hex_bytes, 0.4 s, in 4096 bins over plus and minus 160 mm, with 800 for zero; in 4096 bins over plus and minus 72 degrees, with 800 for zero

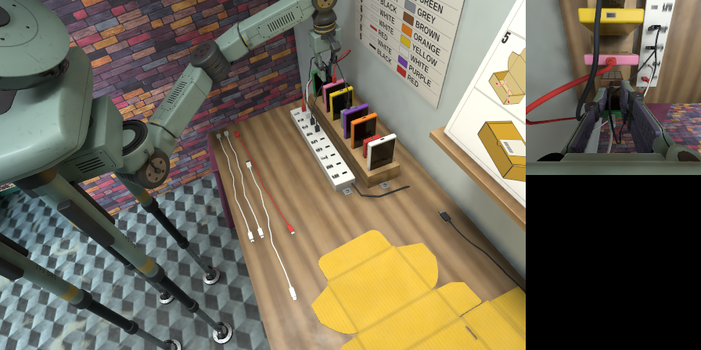R 81 629 938, -2 100 3, -96 -1 -29, 21. Base. Camera 798, -16 75 64, 98 20 0

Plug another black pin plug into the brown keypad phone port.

7EBA295398067FE7F2D28800800800
